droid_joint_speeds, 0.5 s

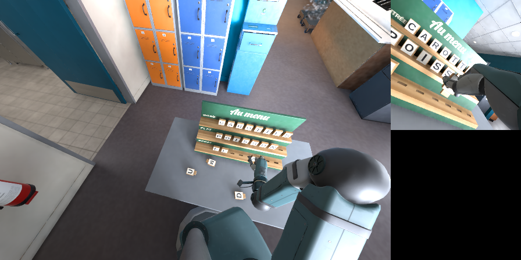R joints -47 47 143 -80 6, 362 350 113, 33 45 -83, 63 55 55, 0, tips 52 58 112, 20 42 64, 4 51 120. Torso joints 710. Base. Head 70 58. Camera -35 238 828, 18 50 -84, 94 -34 0

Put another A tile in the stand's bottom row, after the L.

[0.01, 0.00, -0.01, 0.01, 0.00, 1.00, 0.000, 0.000, 0.000, 0.000, 0.000, 0.000, 0.000, 0.000, 0.000, 0.000, -0.234, 0.000, -0.003, 0.00, 0.00]
